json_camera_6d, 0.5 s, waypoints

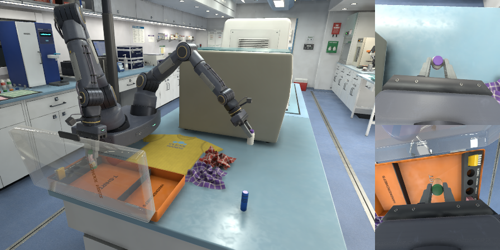R -375 115 919, -7 98 21, -91 -15 38, 27. L 315 43 1169, 55 83 -1, -47 30 -83, 31. Base. Camera 579, 2 -94 -34
{"right": {"position": [-0.375, 0.115, 0.919], "rotation": [-0.403, 0.163, -0.900, -0.912, -0.151, 0.381], "gripper": 0.027}, "left": {"position": [0.315, 0.043, 1.169], "rotation": [0.689, -0.466, -0.555, -0.468, 0.300, -0.832], "gripper": 0.031}, "base": [0.000, 0.000, 0.000]}

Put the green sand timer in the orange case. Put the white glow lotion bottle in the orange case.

{"right": {"position": [-0.487, 0.115, 0.959], "rotation": [-0.670, 0.094, -0.736, -0.732, -0.244, 0.636], "gripper": 0.023}, "left": {"position": [0.289, 0.048, 1.156], "rotation": [0.659, -0.450, -0.603, -0.537, 0.281, -0.795], "gripper": 0.027}, "base": [0.000, 0.000, 0.000]}
